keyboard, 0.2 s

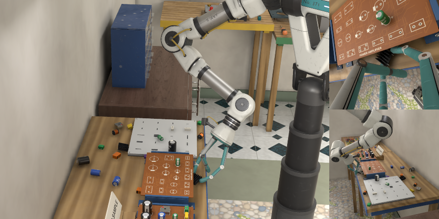R 135 1021 1507, -53 79 -31, 62 61 49, 50, tips 0 45 164, 22 10 203, -23 10 203. Base. Camera 1033, 1 45 89, 100 -2 0

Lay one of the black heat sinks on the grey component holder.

> x15 middle 0 1 0
